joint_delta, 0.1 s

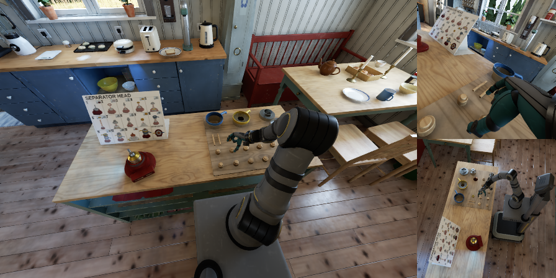R joints 37 25 9 122 68 42 -93, 437 -44 99, -10 41 -91, 96 27 2, 44, tips 13 1 104, 13 78 105, 5 36 62. Torso joints 560. Base. Head -8 52. Camera 14 147 725, 61 -9 -79, -15 -99 0

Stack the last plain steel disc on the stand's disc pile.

R559541450448462554485501t500500500i500500500m500500499 B500500500
